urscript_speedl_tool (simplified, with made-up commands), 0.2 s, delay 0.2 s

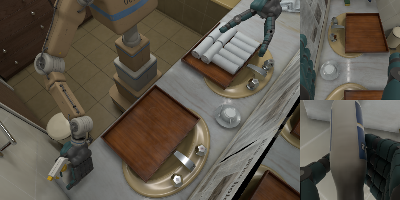R -407 938 98, -32 65 -69, 90 -2 -43, 46, tips 0 -38 180, 43 34 184, 14 34 184, -14 34 184, -43 34 184. L 377 627 611, -55 58 -60, -74 -1 68, 156, tips 0 97 180, 43 -93 183, 14 -93 183, -14 -93 183, -43 -93 183. Camera 1886, -4 89 46, 100 4 0

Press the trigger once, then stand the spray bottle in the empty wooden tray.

right: speedl(in_tool([0.030, 0.081, -0.159, -0.49, 0.02, -0.47]), a=5)
right: rq_move(204)
right: set_thumb([0.000, 0.000, 0.000])
right: set_index([0.000, 0.000, 0.000])
right: set_middle([0.000, 0.000, 0.000])
right: set_ring([0.000, 0.000, 0.000])
right: set_little([0.000, 0.000, 0.000])
left: speedl(in_tool([0.000, 0.004, -0.003, 0.00, 0.00, 0.00]), a=5)
left: rq_move(0)
left: set_thumb([0.000, 0.000, 0.000])
left: set_index([0.000, 0.000, 0.000])
left: set_middle([0.000, 0.000, 0.000])
left: set_ring([0.000, 0.000, 0.000])
left: set_little([0.000, 0.000, 0.000])
